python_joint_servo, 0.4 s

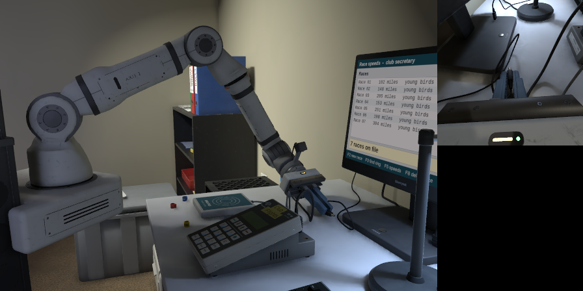R joints 44 60 90 -85 59 -35, 380 -573 27, -46 -75 -48, -85 52 0, 10. Torso joints 443. Camera -504 -784 351, 85 50 -18, 50 -87 -2
arm.servo_j([0.766, 1.055, 1.564, -1.485, 1.035, -0.603])
arm.gripper.move(0.010)
torso.move(0.443)

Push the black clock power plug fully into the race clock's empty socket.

arm.servo_j([0.871, 0.821, 1.647, -1.175, 0.808, -0.983])
arm.gripper.move(0.000)
